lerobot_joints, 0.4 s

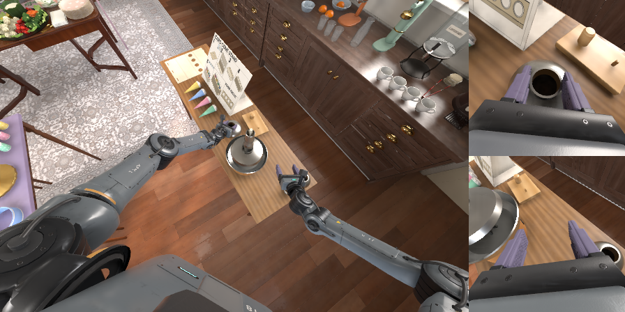R joints 59 42 -117 100 25 -37 -105, 522 -106 954, 76 36 -54, 43 -90 -1, 69. L joints 52 19 -118 33 13 -15 -69, 698 272 830, 82 -5 -57, -6 -100 0, 52. Torso joints 590. Head 25 69. Camera 211 24 1697, 33 15 -93, 42 -91 0
{"right_j1.pos": 59.2, "right_j2.pos": 41.5, "right_j3.pos": -117.5, "right_j4.pos": 100.4, "right_j5.pos": 25.1, "right_j6.pos": -36.6, "right_j7.pos": -105.0, "right_grip.pos": 74, "left_j1.pos": 51.9, "left_j2.pos": 18.9, "left_j3.pos": -117.7, "left_j4.pos": 33.2, "left_j5.pos": 13.1, "left_j6.pos": -14.6, "left_j7.pos": -69.1, "left_grip.pos": 55, "t1.pos": 589.7, "pan.pos": 24.9, "tilt.pos": 68.7}

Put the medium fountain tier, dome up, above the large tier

{"right_j1.pos": 56.5, "right_j2.pos": 45.0, "right_j3.pos": -118.7, "right_j4.pos": 92.4, "right_j5.pos": 27.1, "right_j6.pos": -33.8, "right_j7.pos": -99.1, "right_grip.pos": 74, "left_j1.pos": 52.0, "left_j2.pos": 19.1, "left_j3.pos": -117.7, "left_j4.pos": 33.5, "left_j5.pos": 13.0, "left_j6.pos": -14.7, "left_j7.pos": -69.2, "left_grip.pos": 45, "t1.pos": 589.3, "pan.pos": 24.9, "tilt.pos": 68.7}
